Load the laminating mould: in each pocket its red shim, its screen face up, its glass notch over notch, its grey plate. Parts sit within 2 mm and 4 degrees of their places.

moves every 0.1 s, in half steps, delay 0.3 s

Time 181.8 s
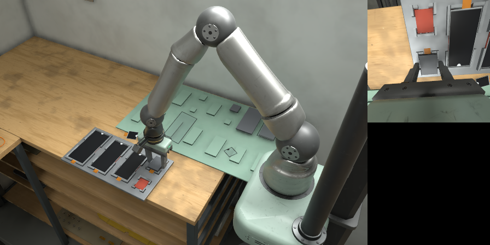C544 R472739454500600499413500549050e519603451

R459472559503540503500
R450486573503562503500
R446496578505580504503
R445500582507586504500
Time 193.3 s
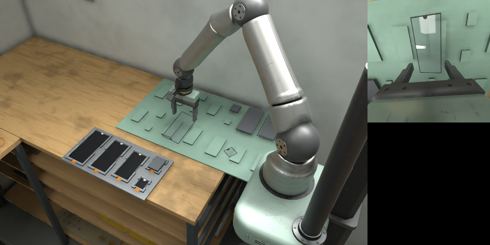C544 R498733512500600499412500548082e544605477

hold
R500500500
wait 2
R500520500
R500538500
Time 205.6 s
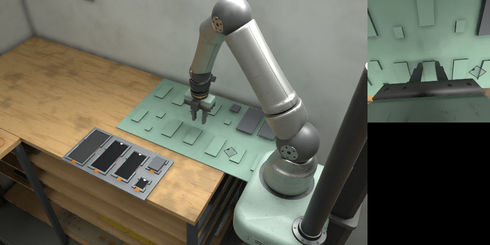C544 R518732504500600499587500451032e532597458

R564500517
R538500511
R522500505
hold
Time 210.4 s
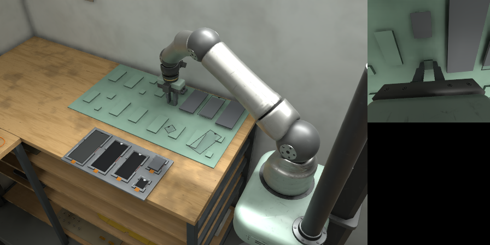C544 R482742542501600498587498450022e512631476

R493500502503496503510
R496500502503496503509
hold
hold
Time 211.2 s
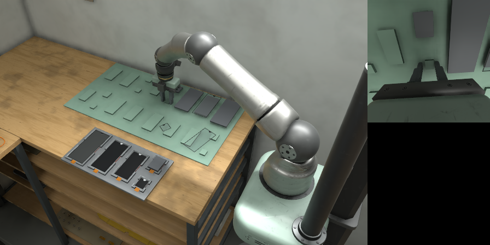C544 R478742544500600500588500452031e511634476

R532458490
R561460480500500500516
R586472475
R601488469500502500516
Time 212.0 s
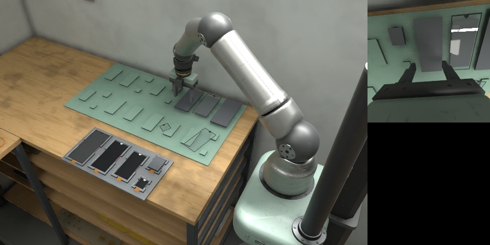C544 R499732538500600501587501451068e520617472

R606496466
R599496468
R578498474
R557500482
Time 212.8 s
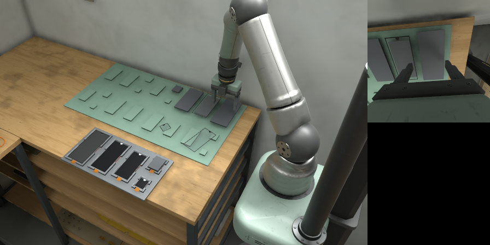C544 R540731524499600500587501452084e542600470

R500500500
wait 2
R500518497
R501534496498502499500
R501536498
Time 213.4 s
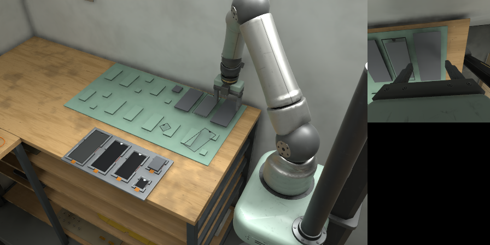C544 R541731524500600500587500452084e542600470

R498528499
R500520497
R500514500
hold
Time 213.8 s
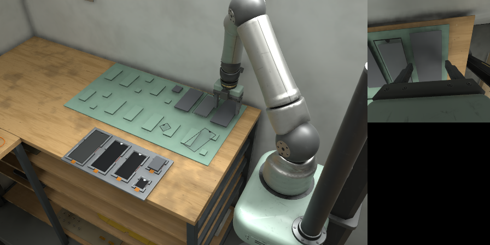C544 R541737524500600500587499451084e541603473

hold
R500500500500500500483
hold
hold
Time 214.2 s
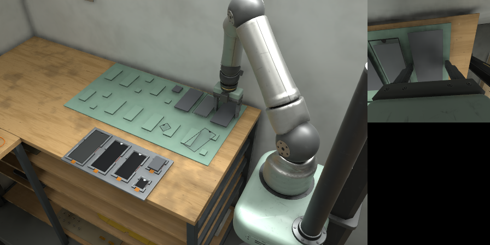C544 R541740524500600500587500451084e541605475

hold
hold
R500500500500500500490
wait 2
R497484497
R488470495
R456466484
R421472474
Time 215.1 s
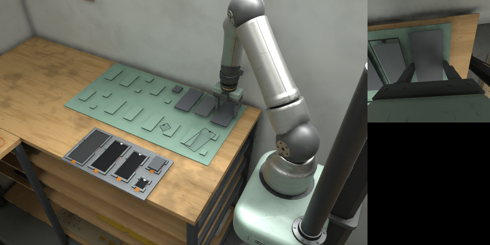C544 R541740524500600500587500451073e541605475

R397484464
R388494462
R385500460
R385500460
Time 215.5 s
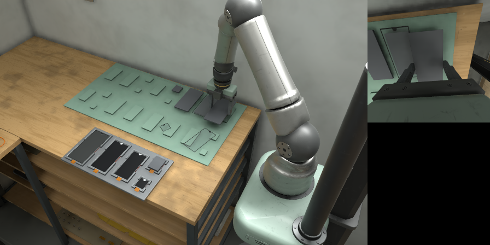C544 R531734520500600500587500451073e536601468

R385500460
R385500460
R385498460
R387500461
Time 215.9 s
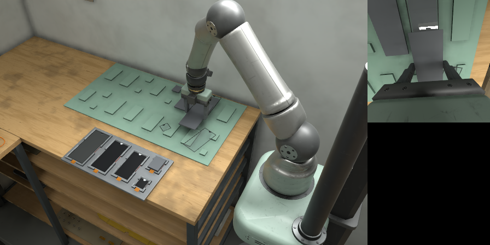C544 R506733511501600500587499451073e524603459

R386500463
R385500460
R385500460
R385500460
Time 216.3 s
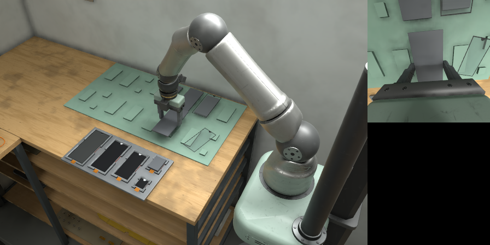C544 R480733503501600500587499451073e512608450

R385500460
R385500460
R386500463
R387500461
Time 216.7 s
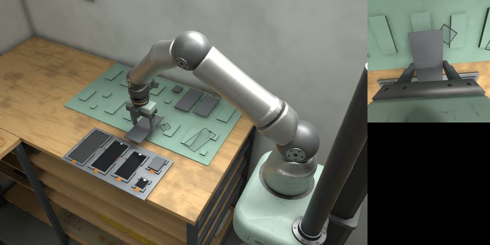C544 R454733494501600499587499451073e502617443

R387500461
R391500462
R409504469
R433506478
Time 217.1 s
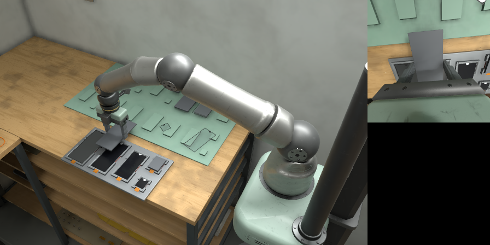C544 R428733485501600499587499451073e492631439

R461506488
R483506496
R493502499
R497500500
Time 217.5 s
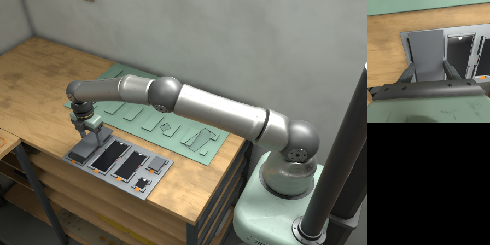C544 R408734478501600500587499451073e486650439

hold
hold
hold
R500512500501500498500
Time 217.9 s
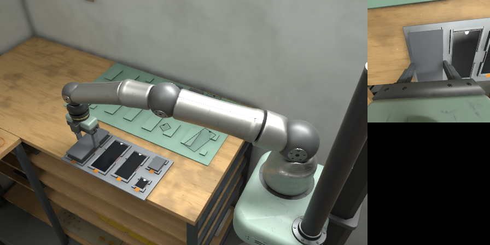C544 R406735477500600500587500451073e485653440

R499524502
R499522502
R502512501
hold
R498502499500500500510
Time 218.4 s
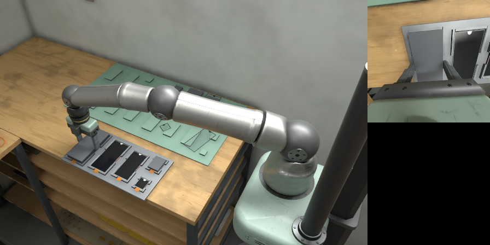C544 R406738477501600500587499451073e485656440

R500502500500500500507
hold
hold
hold
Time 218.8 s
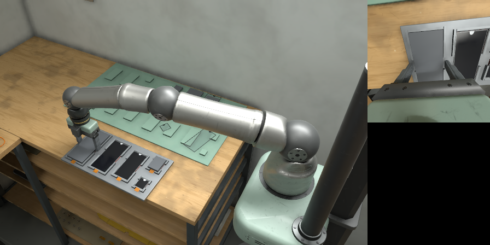C544 R406739477501600500587499451083e485657441

hold
R503484500
R511470506
R542466522
R575474538
R596482548e529408496
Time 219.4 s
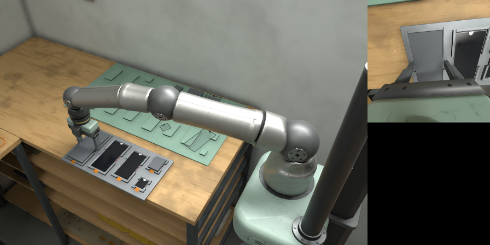C544 R406737478501600500587499451080e485653440

R604492552
R608498555
R610498555
R610498555
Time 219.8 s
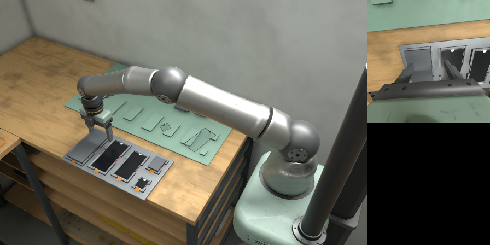C544 R423732486500600500587500451080e492633440

R609498553
R606498554
R606498554
R608498555
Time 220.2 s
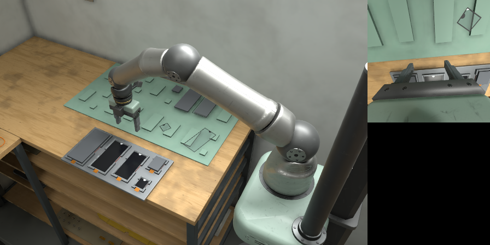C544 R448732498500600500587500451080e501620445

R609498556
R608498555500500500500
R608498555500500500497
R606498554
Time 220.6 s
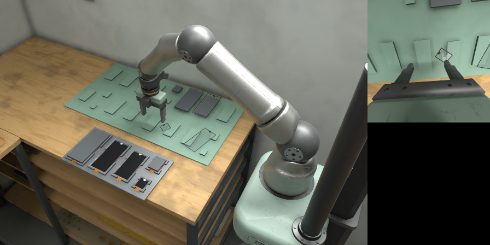C544 R472731510500600500587500451080e510613454

R606498554
R608498555
R603498551
R582498542
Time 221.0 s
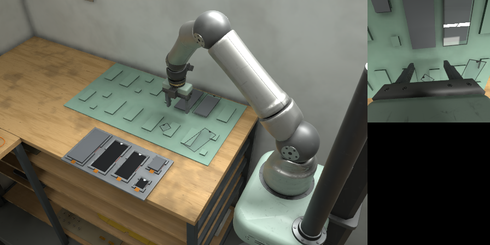C544 R496731523500600500587500451077e521609463

R563498531
R539500519
R518500510
R505500504
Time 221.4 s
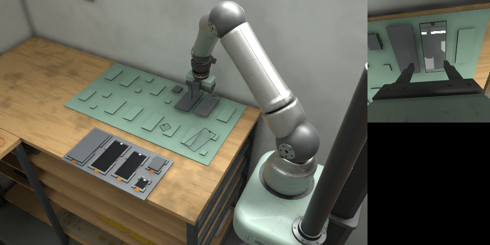C544 R515730532500600500587500451077e528608469

R502500501
hold
R500500500
hold
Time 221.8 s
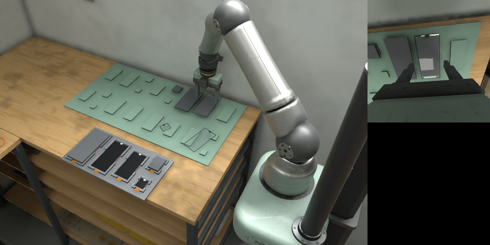C544 R521730535500600500587500451077e531608472

hold
R501518498
R501536498499500502500
R500538500
R500530500
R500520500
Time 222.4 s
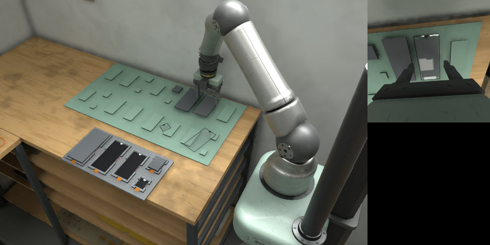C544 R521733535500600500587500451077e530609472

R500512500
hold
R500500500
R500500500500500500487
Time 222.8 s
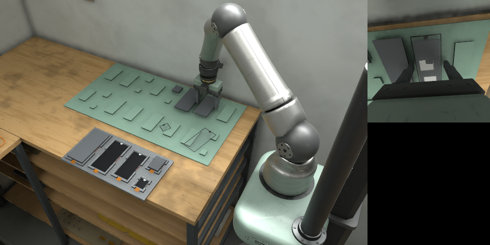C544 R521739535500600500587500451077e530612476

hold
hold
hold
hold
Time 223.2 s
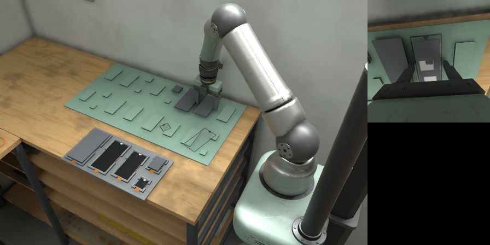C544 R521739535500600500587500451067e530613476

R500500500500500500495
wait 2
R497484497
R489470491
R462468471
R431474448
R413484433
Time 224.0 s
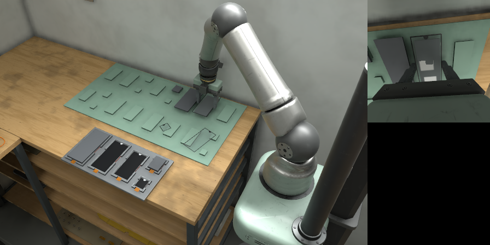C544 R520736534500600500587500451067e530610474

R406494428
R402500427
R401502426
R401502426
